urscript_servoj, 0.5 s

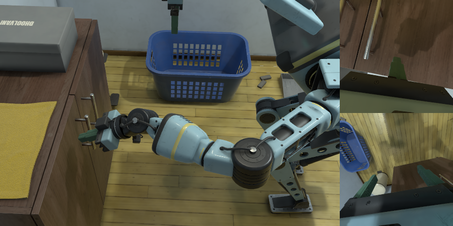R joints 157 19 -90 80 -68 102 -117, 568 -79 892, 0 0 -100, 0 100 0, 110. L joints 128 47 -91 79 42 -36 55, 821 325 747, 88 -5 -47, 6 100 -1, 0. Torso joints 155. Camera 540 994 1628, 3 -66 -75, -100 -5 1
servoj([2.7432, 0.3334, -1.5696, 1.3948, -1.1804, 1.7815, -2.0364]) # right
rq_move(0) # right
servoj([2.2399, 0.8206, -1.5960, 1.3869, 0.7377, -0.6370, 0.9635]) # left
rq_move(255) # left
set_torso([0.155])

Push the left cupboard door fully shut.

servoj([2.7405, 0.3307, -1.5708, 1.3858, -1.1815, 1.7821, -2.0429]) # right
servoj([2.2149, 0.7057, -1.5967, 1.2006, 0.6251, -0.5649, 1.0495]) # left
